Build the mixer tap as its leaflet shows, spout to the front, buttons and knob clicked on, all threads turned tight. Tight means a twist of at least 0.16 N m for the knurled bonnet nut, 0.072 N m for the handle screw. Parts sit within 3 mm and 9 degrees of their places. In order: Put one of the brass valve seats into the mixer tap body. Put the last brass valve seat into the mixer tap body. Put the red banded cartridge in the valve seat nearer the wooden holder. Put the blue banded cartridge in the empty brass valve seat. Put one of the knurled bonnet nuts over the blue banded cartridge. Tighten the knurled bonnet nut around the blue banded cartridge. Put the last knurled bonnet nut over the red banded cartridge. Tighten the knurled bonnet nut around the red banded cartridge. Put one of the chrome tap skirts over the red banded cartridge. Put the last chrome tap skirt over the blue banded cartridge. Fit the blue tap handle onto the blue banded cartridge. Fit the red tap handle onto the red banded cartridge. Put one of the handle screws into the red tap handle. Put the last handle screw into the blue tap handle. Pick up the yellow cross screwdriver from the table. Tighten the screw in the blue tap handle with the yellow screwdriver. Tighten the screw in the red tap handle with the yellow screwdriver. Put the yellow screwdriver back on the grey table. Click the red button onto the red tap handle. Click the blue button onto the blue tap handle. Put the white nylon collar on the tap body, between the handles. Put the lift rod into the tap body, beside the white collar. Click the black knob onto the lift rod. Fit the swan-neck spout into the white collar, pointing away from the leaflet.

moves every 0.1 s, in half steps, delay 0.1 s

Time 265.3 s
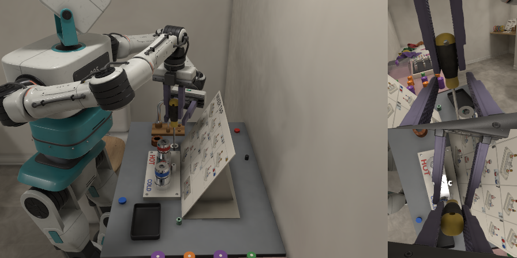C533 R484644491500600500595500470033e451588424 L483649490471513405404500530053e466620617

L498502496500500500460
hold
L502500500500500500465
hold
hold
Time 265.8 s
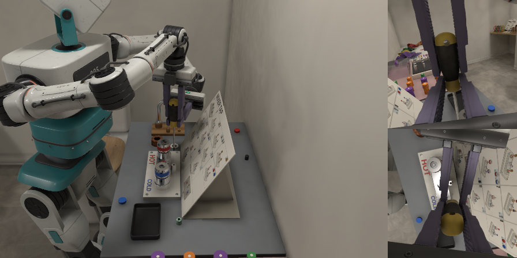C533 R484644491500600500595500470033e451588424 L483650488471513405404500530027e468620616

hold
hold
hold
R500500500500500500524
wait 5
R500488500
